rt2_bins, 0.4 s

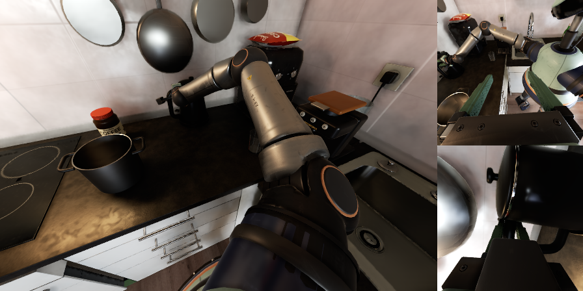R 689 -534 190, 80 -55 -24, -24 8 -97, 25. L 334 58 420, -42 -79 -44, -89 45 2, 80. Camera 90 -68 479, 43 -60 -67, -81 -59 0

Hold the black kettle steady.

0 99 155 154 128 128 152 255 128 128 128 128 128 128 0
